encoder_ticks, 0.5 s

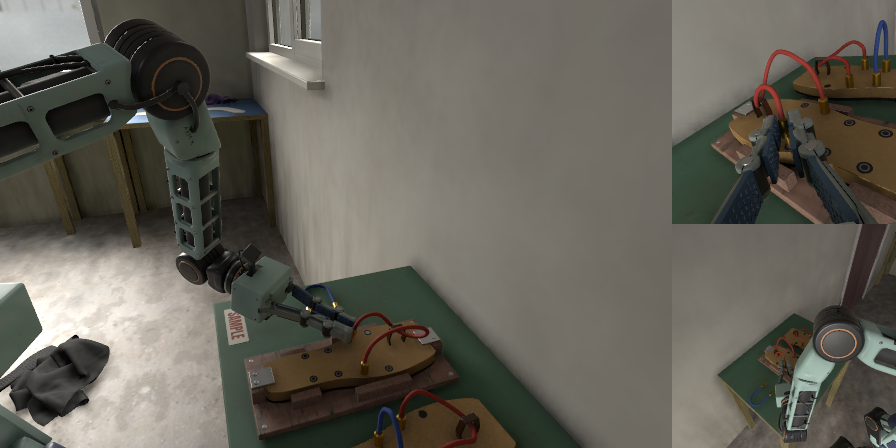R joints -40 69 18 106 -106 94 -10, 506 226 819, 87 -45 -19, -46 -89 0, 11. Torso joints 329. Base. Camera 478 -281 1251, 3 90 -44, 100 -4 0
1591,2836,2257,3257,839,3120,1936,11,329,0,0,2048

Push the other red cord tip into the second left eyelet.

1586,2854,2256,3246,839,3116,1939,0,329,0,0,2048
